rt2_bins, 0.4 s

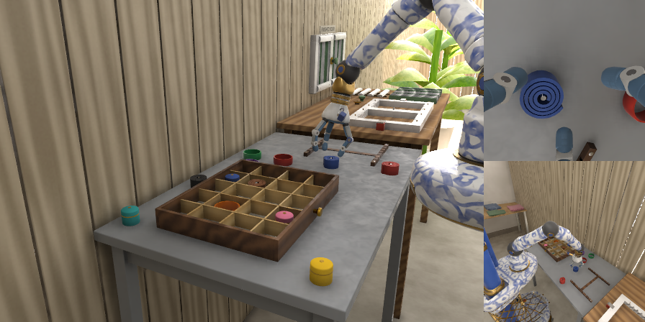R 432 -320 66, 19 17 -97, 93 -35 13, 75, tips 0 -45 147, 39 22 146, -39 23 147. Base. Camera 402 977 458, 22 -92 -32, -97 -23 -2

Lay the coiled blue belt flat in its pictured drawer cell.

0 128 127 109 126 127 128 125 128 128 128 128 128 128 128 128 128 128 128 128
